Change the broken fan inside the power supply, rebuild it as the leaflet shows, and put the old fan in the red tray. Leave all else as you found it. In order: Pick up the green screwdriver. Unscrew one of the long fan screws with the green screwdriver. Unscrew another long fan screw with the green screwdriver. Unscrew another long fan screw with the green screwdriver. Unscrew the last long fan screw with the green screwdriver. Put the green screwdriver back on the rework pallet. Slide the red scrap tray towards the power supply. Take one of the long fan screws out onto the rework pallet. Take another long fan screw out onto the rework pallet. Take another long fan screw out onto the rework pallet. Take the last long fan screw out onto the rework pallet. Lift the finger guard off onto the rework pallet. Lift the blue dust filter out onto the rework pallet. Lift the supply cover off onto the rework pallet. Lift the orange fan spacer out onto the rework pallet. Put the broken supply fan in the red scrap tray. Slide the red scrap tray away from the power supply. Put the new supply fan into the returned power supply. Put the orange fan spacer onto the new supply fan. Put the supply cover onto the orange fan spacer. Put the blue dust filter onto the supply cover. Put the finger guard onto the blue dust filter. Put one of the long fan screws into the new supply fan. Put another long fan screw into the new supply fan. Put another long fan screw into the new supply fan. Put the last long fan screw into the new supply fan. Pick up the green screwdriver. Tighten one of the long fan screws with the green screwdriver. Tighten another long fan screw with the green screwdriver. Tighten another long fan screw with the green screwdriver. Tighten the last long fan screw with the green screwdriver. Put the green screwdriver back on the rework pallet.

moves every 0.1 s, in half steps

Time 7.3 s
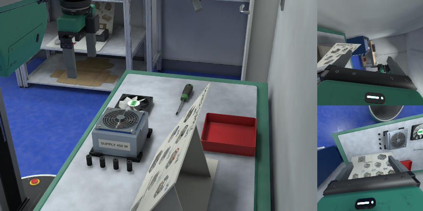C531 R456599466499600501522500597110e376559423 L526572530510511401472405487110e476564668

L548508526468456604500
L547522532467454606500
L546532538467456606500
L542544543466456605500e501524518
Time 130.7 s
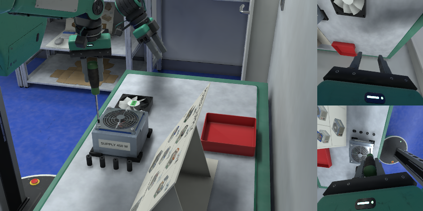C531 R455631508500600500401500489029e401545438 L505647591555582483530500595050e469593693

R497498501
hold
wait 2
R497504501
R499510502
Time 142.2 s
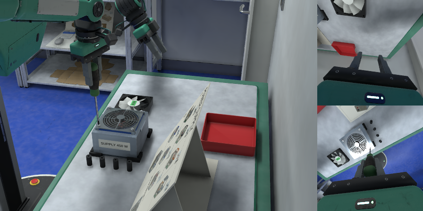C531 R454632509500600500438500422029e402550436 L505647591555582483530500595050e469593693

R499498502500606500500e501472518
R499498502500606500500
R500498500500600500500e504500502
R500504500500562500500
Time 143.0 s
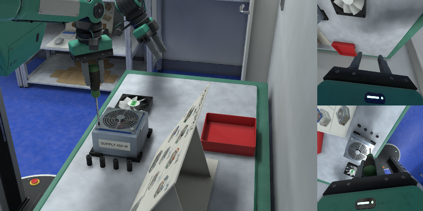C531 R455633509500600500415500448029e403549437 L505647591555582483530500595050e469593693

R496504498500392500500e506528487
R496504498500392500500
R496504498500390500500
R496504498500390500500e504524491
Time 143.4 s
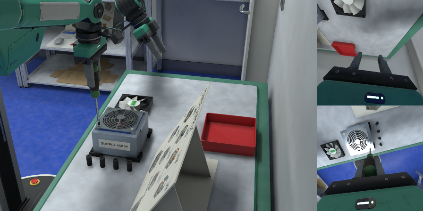C531 R454633508500600500481500402029e404555434 L505647591555582483530500595050e469593693

R498504499500390500500
R498504499500392500500
R498504499500392500500e504522491
R499504497500390500500
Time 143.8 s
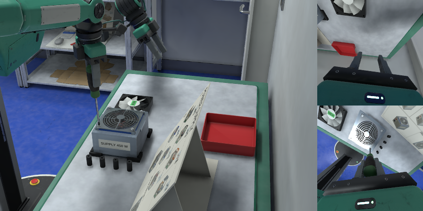C531 R455633508500600500558500419029e404559433 L505647591555582483530500595050e469593693

R498504499500392500500
R498504499500392500500e506520496
R498504499500390500500
R498504499500390500500e504518495
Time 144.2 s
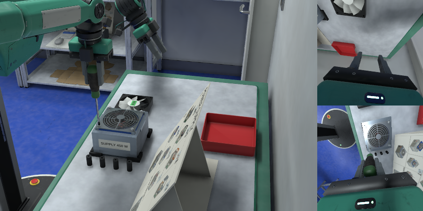C531 R455633508500600500597500477029e405563431 L505647591555582483530500595050e469593693

R498504499500392500500
R498504499500392500500
R500504500500390500500e506518496
R499504502500390500500
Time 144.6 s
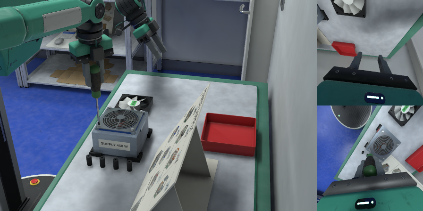C531 R455633508500600500583500556029e405567430 L505647591555582483530500595050e469593693

R497504501498392499500
R497504501500392500500e503516497
R499504502500390500500
R499504502500390500500
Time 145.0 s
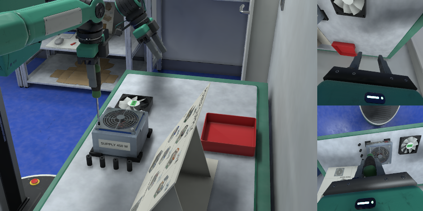C531 R455633508500600500516500599029e406570430 L505647591555582483530500595050e469593693

R499504502500400500500e505514498
R497504501500438500500
R497504501500476500500
hold
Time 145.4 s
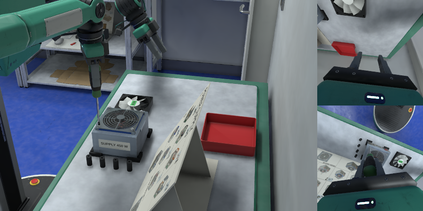C531 R455633508500600500468500595029e407571430 L505647591555582483530500595050e469593693

hold
R497496501
R497490501500508500500
R498490499500546500500
R498494499501586498500e497486503
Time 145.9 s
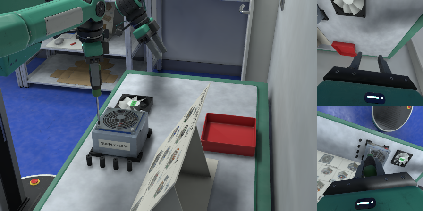C531 R455632508500600500483500598029e407571430 L505647591555582483530500595050e469593693

R498496499501604498500
R496496498502606501500e497486503
R496498498502606501500
R498498499500606500500e500486504
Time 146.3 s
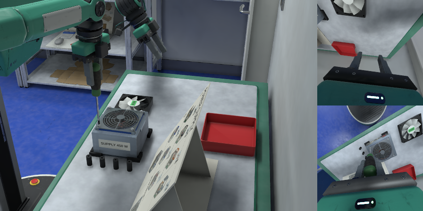C531 R455632508500600500550500587029e405567430 L505647591555582483530500595050e469593693

R496498500500608500500
R496498500501608498500e497484503
R496500500501606498500
R496498500503606499500e497482507
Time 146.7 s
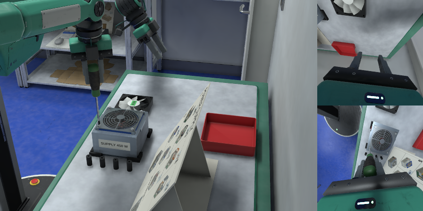C531 R455632508500600500599500513029e405564431 L505647591555582483530500595050e469593693

R496498500502608501500
R496496500500608500500
R497498501500606500500e499482506
R497498503501606498500
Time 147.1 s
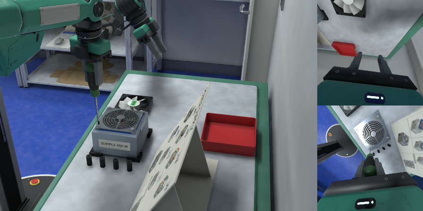C531 R454632508500600500583500444029e404560432 L505647591555582483530500595050e469593693

R497498503500606500500
R497498503500606500500e501478512
R497498501502608501500
R497498501500606500500e500478511
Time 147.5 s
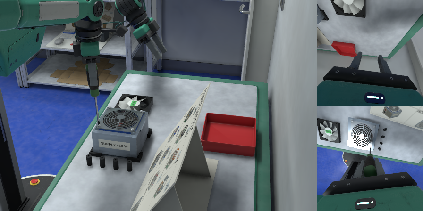C531 R454632508500600500506500400029e403556434 L505647591555582483530500595050e469593693

R499498502500608500500
R498498504500608500500e502476514
R498498504501608498500
R499496502501606498500e498474514
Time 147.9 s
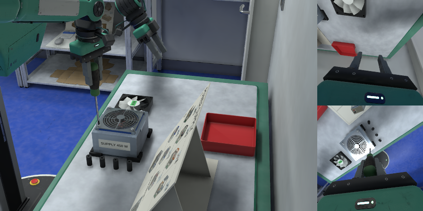C531 R454632509500600500438500421029e402550436 L505647591555582483530500595050e469593693

R497498501502608501500
R497500501502600501500
R500504500500562500500
R498508499500514500500e507494508
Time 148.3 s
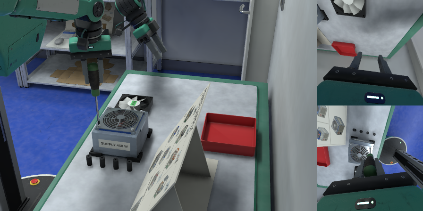C531 R455632509500600500401500487029e402546438 L505647591555582483530500595050e469593693

R498506499500458500500
R496504500500414500500
R496504498500396500500
R497504497500392500500e504528486
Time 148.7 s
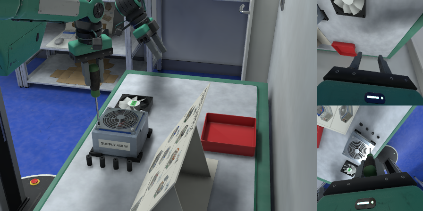C531 R455633509500600500415500448029e403550436 L505647591555582483530500595050e469593693

R496504498500390500500
R496504498498392499500
R498504499498392499500e507526490
R499504497500390500500
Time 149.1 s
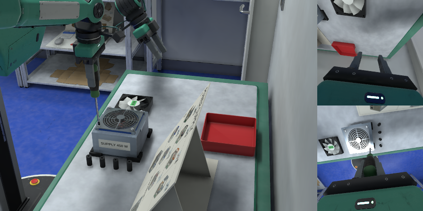C531 R454633508500600500490500401029e403555434 L505647591555582483530500595050e469593693

R499504497500390500500e506522492
R499504497500392500500
R498504499498392499500
R498504499499392497500e504522495
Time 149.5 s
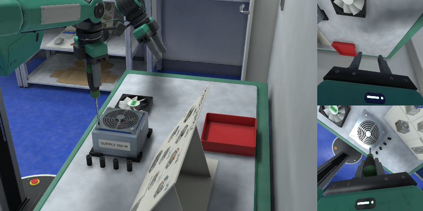C531 R455633508500600500567500425029e404559432 L505647591555582483530500595050e469593693

R498504499500392500500
R500504500500392500500
R500504500500392500500e505520494
R498504499500390500500
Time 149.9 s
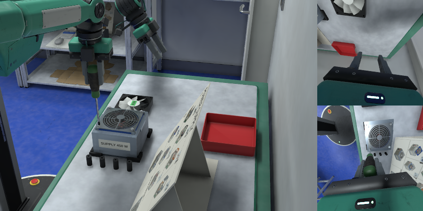C531 R455633508500600500600500498029e405563431 L505647591555582483530500595050e469593693

R498504499500392500500e504518495
R498504499500392500500
R500504500500392500500
R499504502500390500500e506520496
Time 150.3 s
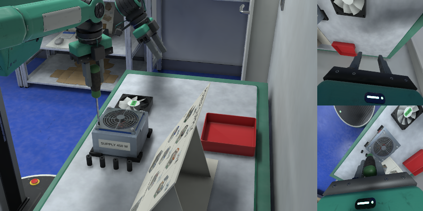C531 R455633508500600500570500571029e406567430 L505647591555582483530500595050e469593693

R499504502500392500500
R497504501500390500500e503514497
R497504501500390500500
R497504501500400500500
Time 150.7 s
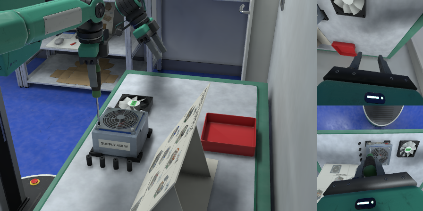C531 R455633508500600500495500600029e406570430 L505647591555582483530500595050e469593693

R497504501500438500500
hold
R498504499500496500500
hold
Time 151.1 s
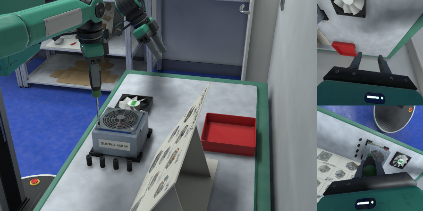C531 R455633508500600500468500595029e407571429 L505647591555582483530500595050e469593693

R498502499
R497496501
R497490501500506500500e502490505
R498490499500544500500e498484504
R498494499500586500500e497486501
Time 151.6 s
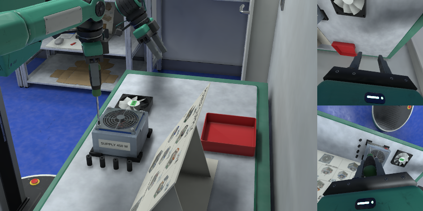C531 R455632508500600500482500598029e406569430 L505647591555582483530500595050e469593693

R498496499502604501500
R498498499503608499500e497486503
R496498498501608498500
R496498498500606500500
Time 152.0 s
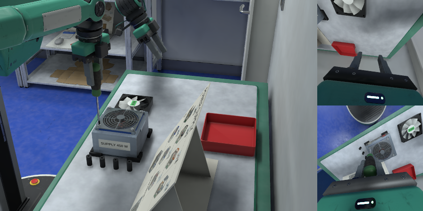C531 R455632508500600500559500581029e405566430 L505647591555582483530500595050e469593693

R496498498502606501500e497488503
R496498498502608501500
R496498500500608500500e498480505
R495498502500606500500
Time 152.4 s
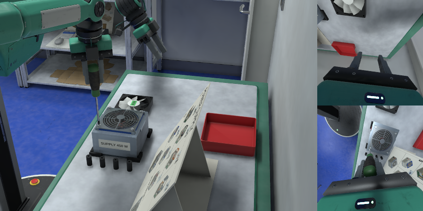C531 R455632508500600500598500522029e404563431 L505647591555582483530500595050e469593693

R495496502501606498500e498482505
R496498500501608498500
R497498501500608500500e499480508
R497500503502606501500
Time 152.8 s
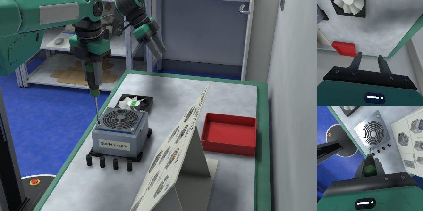C531 R454632508500600500576500435029e403559432 L505647591555582483530500595050e469593693

R497496503500606500500e500480509
R497498503500606500500
R497498503500608500500e500476511
R497498503500608500500
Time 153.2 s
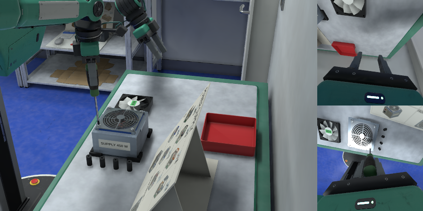C531 R454632508500600500505500400029e403554434 L505647591555582483530500595050e469593693

R499496502500608500500e501476513
R499498502501606498500
R499498502501606498500e500474515
R499498502502608501500
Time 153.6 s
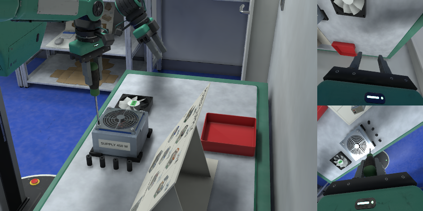C531 R454632509500600500431500428029e402549437 L505647591555582483530500595050e469593693

R499498502502606501500
R499500502500600500500e501472518
R498504499500562500500
R497508501500514500500
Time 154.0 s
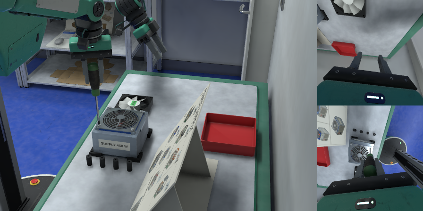C531 R455632509500600500401500487029e402544440 L505647591555582483530500595050e469593693

R497508501500458500500
R496504498500414500500
R496504498500396500500e505530485
R496504498500392500500
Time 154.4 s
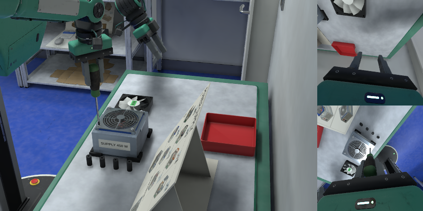C531 R455633509500600500421500439029e403548438 L505647591555582483530500595050e469593693

R496504498500392500500
R497504497500390500500e508528488
R499504497500390500500
R498504499498390499500
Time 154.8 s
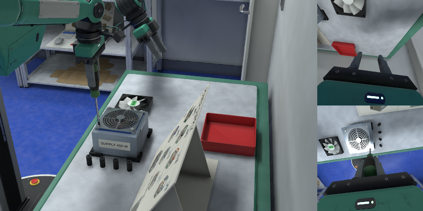C531 R454633508500600500480500402029e403554435 L505647591555582483530500595050e469593693

R498504499498392499500e506524492
R499504497500392500500
R499504497500392500500e502524490
R499504497500390500500
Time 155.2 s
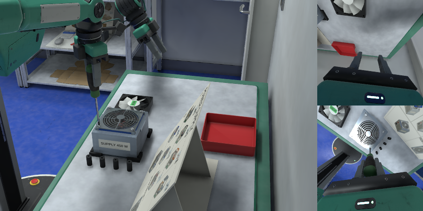C531 R455633508500600500566500425029e404558433 L505647591555582483530500595050e469594693

R498504499500390500500e504522491
R498504499500392500500
R498504499500392500500e505520494
R500504500500390500500
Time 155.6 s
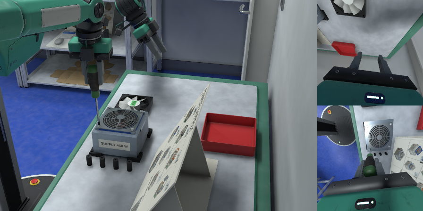C531 R455633508500600500600500497029e404562431 L505647591555582483530500595050e469593693

R500504500500390500500e506520496
R500504500500392500500
R497504501500392500500e504518495
R497504501500392500500
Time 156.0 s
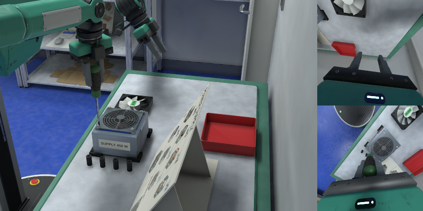C531 R455633508500600500570500571029e405566431 L505647591555582483530500595050e469593693

R499504502500390500500
R500504500500390500500e505518498
R500504500500392500500
R497504501500400500500
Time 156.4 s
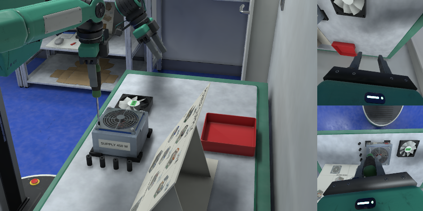C531 R455633508500600500506500600029e406569430 L505647591555582483530500595050e469594693

R497504501500436500500
R498504499500476500500
hold
hold
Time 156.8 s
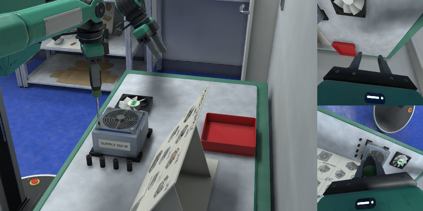C531 R455633508500600500468500595029e406571430 L505647591555582483530500595050e469594693

R497496501
R497490501500506500500e501490503
R498490499500544500500e498484504
R498494499500586500500e498484504
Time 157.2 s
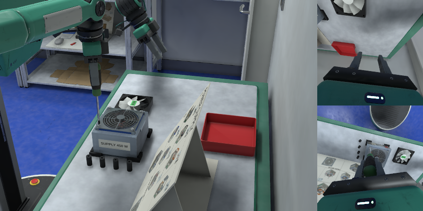C531 R455632508500600500482500598029e406569430 L505647591555582483530500595050e469593693

R498496499500604500500
R498496499501606498500e498486504
R496498498503608499500
R496498498503608499500e495486502
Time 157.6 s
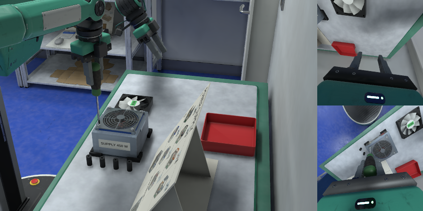C531 R455631508500600500559500581029e405566430 L505647591555582483530500595050e469593693

R496498498500606500500
R496498500500608500500e498482505
R496500500502608501500
R496498500502608501500e498484505
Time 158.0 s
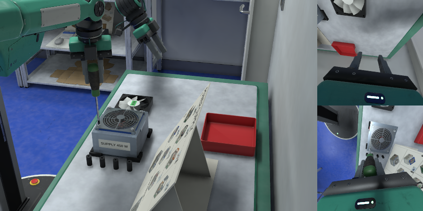C531 R455632508500600500600500502029e404562431 L505647591555582483530500595050e469594693

R496498500500606500500
R496496500501606498500e497480507
R495498502501608498500
R497498503500608500500
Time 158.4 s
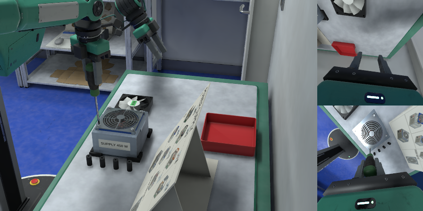C531 R454631508500600500576500435029e403558432 L505647591555582483530500595050e469593693

R497498503500606500500e501478512
R497498503500606500500
R497498503500606500500e500476511
R497498501501606498500
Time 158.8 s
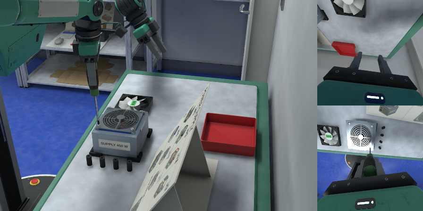C531 R454631508500600500495500400029e403553435 L505647591555582483530500595050e469593693

R498498504501606498500e499476513
R498498504502608501500
R499498502502606501500e502474516
R499498502500608500500
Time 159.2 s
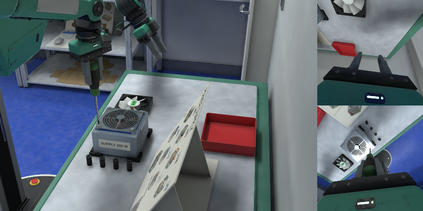C531 R454632509500600500431500428029e402548437 L505647591555582483530500595050e469593693

R499496502500608500500
R499498502500600500500e504502502
R500504500500560500500
R498510499500514500500
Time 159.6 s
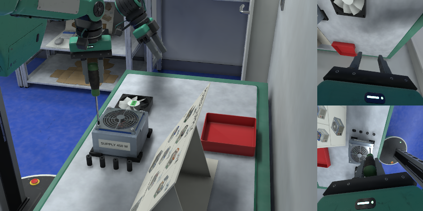C531 R455632509500600500401500487029e402546439 L505647591555582483530500595050e469594693

R498508499500458500500
R496504498500414500500
R496504498500396500500e506530483
R497504497500392500500
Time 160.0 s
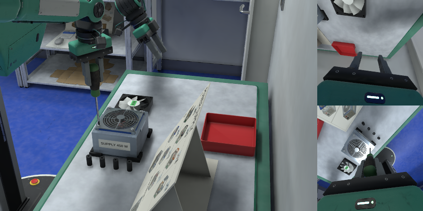C531 R455633509500600500421500439029e403550436 L505647591555582483530500595050e469593693

R497504497500390500500e505526489
R496504498500390500500
R496504498498392499500
R498504499498392499500e508524493
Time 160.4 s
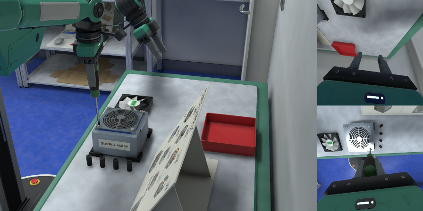C531 R454633508500600500501500400029e404556434 L505647591555582483530500595050e469593693

R499504497500392500500
R499504497500392500500e504522491
R499504497500392500500
R498504499498390499500e505520494
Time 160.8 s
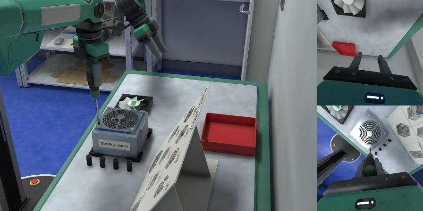C531 R455633508500600500566500425029e404560432 L505647591555582483530500595050e469593693

R498504499498390499500
R498504499500392500500e506520496
R498504499500390500500
R498504499500390500500e504518495
